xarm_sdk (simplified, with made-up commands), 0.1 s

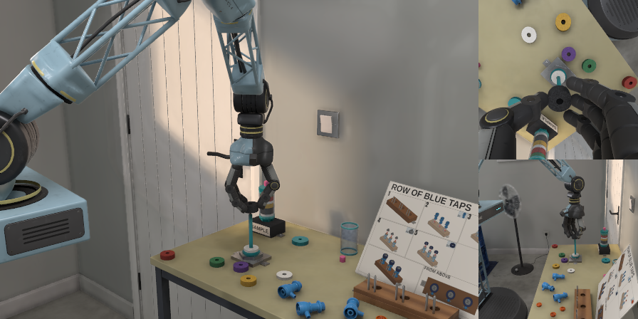R 692 42 897, -2 1 -100, -76 64 2, 32, tips 0 -27 176, 30 20 177, 0 29 179, -30 21 177. Camera -224 -1079 1387, 60 76 -25, 78 -62 -2
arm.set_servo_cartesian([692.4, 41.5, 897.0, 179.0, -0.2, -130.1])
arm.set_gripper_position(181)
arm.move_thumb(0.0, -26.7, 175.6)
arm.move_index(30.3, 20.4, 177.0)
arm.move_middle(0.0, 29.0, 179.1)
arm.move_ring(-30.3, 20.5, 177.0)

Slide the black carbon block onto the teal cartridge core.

arm.set_servo_cartesian([691.6, 41.9, 891.9, 179.1, -0.2, -130.2])
arm.set_gripper_position(100)
arm.move_thumb(0.0, -19.7, 173.6)
arm.move_index(30.3, 21.1, 177.1)
arm.move_middle(0.0, 18.2, 176.6)
arm.move_ring(-30.3, 21.2, 177.1)
